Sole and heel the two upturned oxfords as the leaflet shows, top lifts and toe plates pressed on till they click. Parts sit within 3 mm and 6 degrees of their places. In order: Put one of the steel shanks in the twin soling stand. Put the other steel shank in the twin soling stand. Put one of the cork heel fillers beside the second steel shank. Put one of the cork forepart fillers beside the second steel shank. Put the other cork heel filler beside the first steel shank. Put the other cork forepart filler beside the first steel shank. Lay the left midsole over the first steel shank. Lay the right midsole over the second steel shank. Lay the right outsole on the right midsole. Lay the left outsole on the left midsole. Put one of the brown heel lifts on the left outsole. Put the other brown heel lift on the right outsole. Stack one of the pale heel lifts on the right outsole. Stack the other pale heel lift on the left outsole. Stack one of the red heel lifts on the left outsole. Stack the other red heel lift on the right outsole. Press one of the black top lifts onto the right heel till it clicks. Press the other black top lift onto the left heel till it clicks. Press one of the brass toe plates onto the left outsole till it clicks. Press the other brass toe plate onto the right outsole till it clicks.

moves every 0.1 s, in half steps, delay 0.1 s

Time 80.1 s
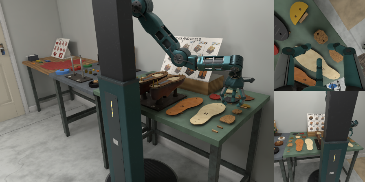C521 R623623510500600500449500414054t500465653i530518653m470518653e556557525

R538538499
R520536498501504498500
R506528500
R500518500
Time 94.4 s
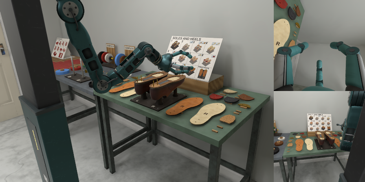C521 R562566513599511504511409459071t500456652i538522652m462522652e451577490

R524502510423452472500
R522518511421452478500
R520530510422452482500
R520544504423452487500
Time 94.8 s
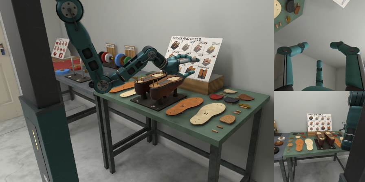C521 R567567516594504535498401516071t500456652i538522652m462522652e454576488

R517556499421452490500
R514568490420450494500
R512576481420450496500
R512582468420448501500
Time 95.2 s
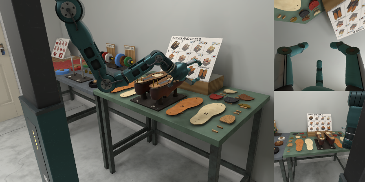C521 R570580515577526558477426563071t500456652i538522652m462522652e460574487

R509586457422448508500
R507586444424448510500
R502586432423448512500
R500580418424446516500
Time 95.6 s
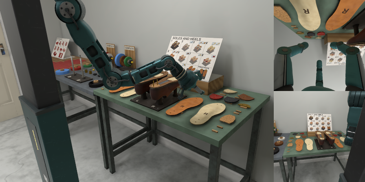C521 R571600505551563558451466580071t500456652i538522652m462522652e469570485

R497574409427444519500
R494564398428444522500
R491554393432444525500
R492538397440448525500
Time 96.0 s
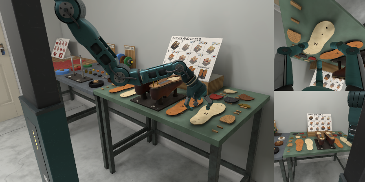C521 R570614487524590535426493567071t500456652i538522652m462522652e477565482

R492526410449456522500
R495514434464468514500
R496506459478480510500
R498502480490490505500
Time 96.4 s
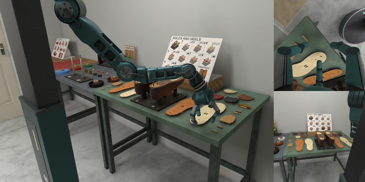C521 R568621466502600503408500540071t500456652i538522652m462522652e485559479

hold
hold
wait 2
B501500500
B508500500
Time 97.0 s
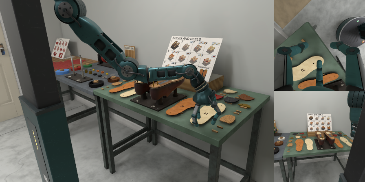C521 R568621465500600500407500537071t500456652i538522652m462522652e486559479

B520500501
B535500501
B548500502
B557500502
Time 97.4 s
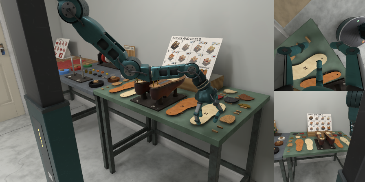C521 R574620471500600501407500537071t500456652i538522652m462522652e495559487

B560500502
B560500502
B556500502
B549500502
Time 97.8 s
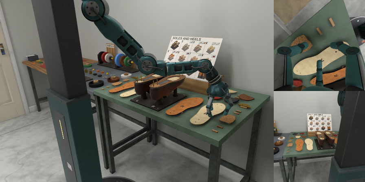C521 R594621490500600500407500537071t500456652i538522652m462522652e514559505

B538500502
B524500501
hold
hold
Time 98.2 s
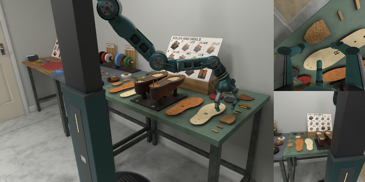C521 R605622500499600500407500536071t500456652i538522652m462522652e522559512

hold
hold
hold
hold
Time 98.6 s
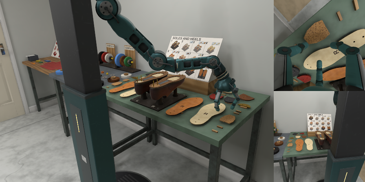C521 R603621499500600500407500536071t500456652i538522652m462522652e522559512

hold
hold
hold
hold
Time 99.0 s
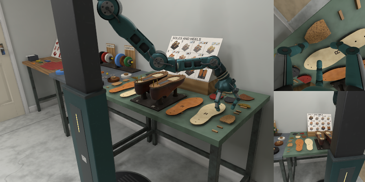C521 R604621500500600500407500536071t500456652i538522652m462522652e522559512

R501500498
R503502490
R505504476
R507516456
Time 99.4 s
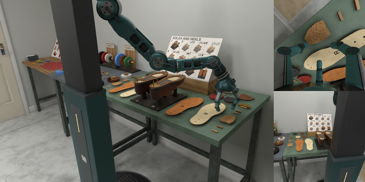C521 R604621499500600500407500536071t500456652i538522652m462522652e522558512

R509528444500502500500
R506536454
R506536473
R503530490
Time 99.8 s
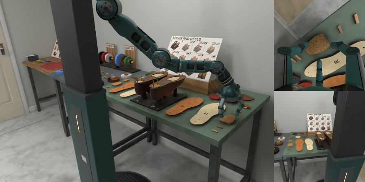C521 R606627489499600500407499537071t500456652i538522652m462522652e527553506

R501520498
R498510499
hold
R500500500
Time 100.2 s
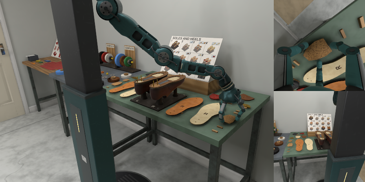C521 R606631488500600500407500537071t500456652i538522652m462522652e529552506

hold
hold
R501500502501500498500
R503502503
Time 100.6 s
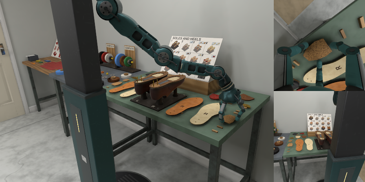C521 R606631488500600500407500537071t500456652i538522652m462522652e528552506

hold
hold
hold
Rt500505500i495497500m505497500
Rt500511500i490495500m510495500
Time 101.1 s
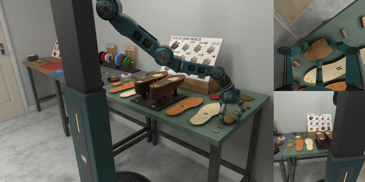C521 R607631488501600500407500537071t500456652i538522652m462522652e529551506

Rt500502500i497498500m503498500
Rt500504499i495497499m505497499
Rt500504499i495497499m505497499
hold
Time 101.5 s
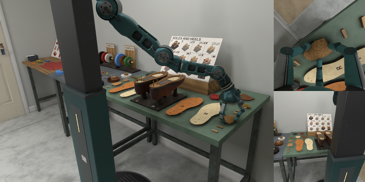C521 R606631488501600500407500537058t500462652i532518652m468518652e529551506

hold
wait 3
R500498500
R500490500
R500476500
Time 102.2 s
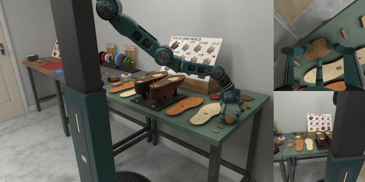C521 R606631488500600500407500537053t500464652i529517652m470517652e528552506

R500466500
R500460500
R500460500
R500476500
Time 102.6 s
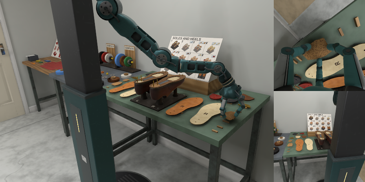C521 R606624488501600500407501537053t500464652i529517652m470517652e526555507

R500492500
hold
hold
R496494511
R494486525
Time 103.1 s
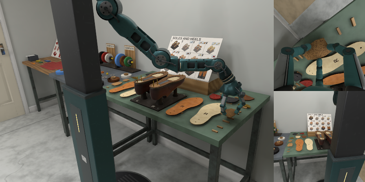C521 R606622488500600500407500537053t500464652i529517652m470517652e525555507

R487474550
R478464571500498500500
R470456585
R465452592499498502500
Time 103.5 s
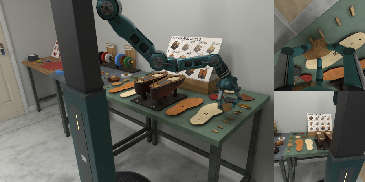C521 R603615500501600500407501537053t500464652i529517652m470517652e519561514

R461450593
R457452591499498502500
R451456592
R448458589
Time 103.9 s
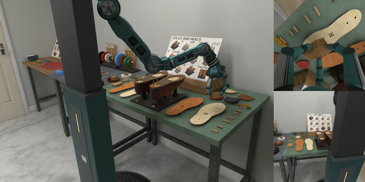C521 R595605519501600500407501536053t500464652i529517652m470517652e513565522

R442460587499498502500
R438462586
R432468584501498502500
R429476581501498502500
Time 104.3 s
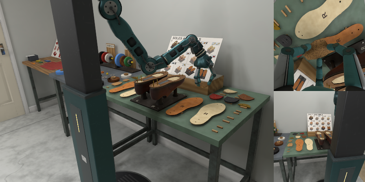C521 R582597538501600499406501535053t500464652i529517652m470517652e507568530

R428488572
R433496563500498500500
R449500545
R468500528
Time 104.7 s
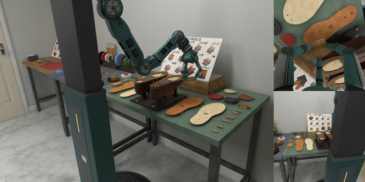C521 R567594553501600500406501533053t500464652i529517652m470517652e499571534

R486500510
R497500503
R500500500501498502500
hold
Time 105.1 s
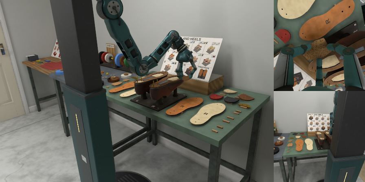C521 R565594555501600500406501533053t500464652i529517652m470517652e498572535

hold
R491500508
R481500521
R462500541
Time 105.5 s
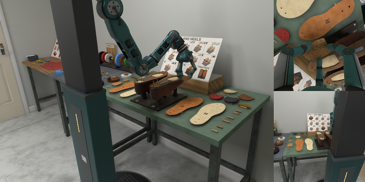C521 R563594556500600500405500533053t500464652i529517652m470517652e497572535

R446500554
R441504557498498499500
R446510553
R466514536
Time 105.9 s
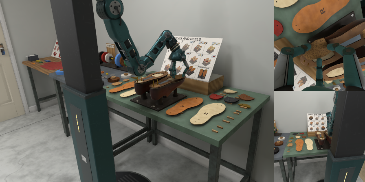C521 R553595567500600499405501532053t500464652i529517652m470517652e491573539

R485514516
R496510505
hold
hold
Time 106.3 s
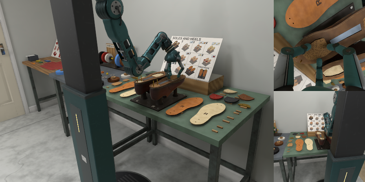C521 R549597571500600499405500532053t500464652i529517652m470517652e490573539

hold
R500504500502500501500
R501508498
R499508498
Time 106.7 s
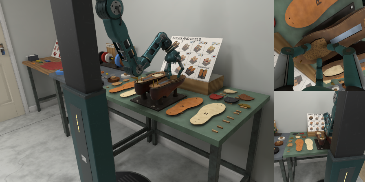C521 R549598571500600500405500532053t500464652i529517652m470517652e490574538

hold
hold
hold
Rt500501500i499500500m502499500
Rt500498500i503502500m498501500
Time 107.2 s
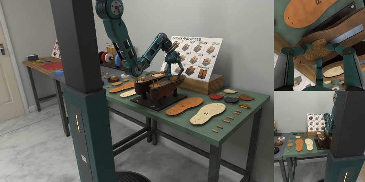C521 R549599570500600500405500532053t500464652i529517652m470517652e489574538

Rt500494500i507504500m494503500
Rt500493500i509505500m493504500
hold
hold
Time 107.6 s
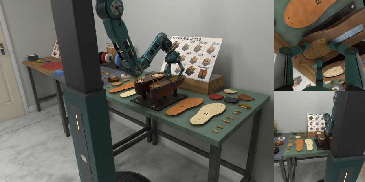C521 R549599570500600500405500532067t500458652i536521652m464521652e489574538

hold
hold
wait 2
R499488502t500504500i496498500m504498500
R497476510500498500500
